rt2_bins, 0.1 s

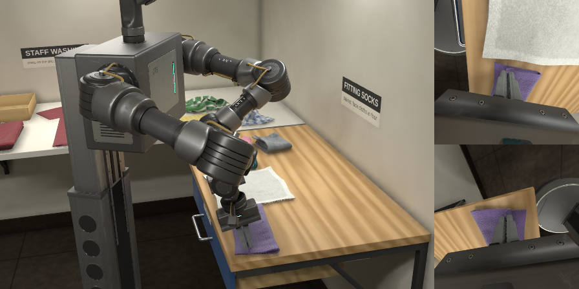R 407 -152 827, 23 10 -97, -89 -39 -25, 4. L 319 56 827, 23 10 -97, 88 39 25, 4. Base. Camera 677 -1340 1608, -26 89 -37, 96 27 -3

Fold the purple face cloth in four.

0 126 127 127 125 134 128 216 127 127 127 125 134 128 216 128 128 128
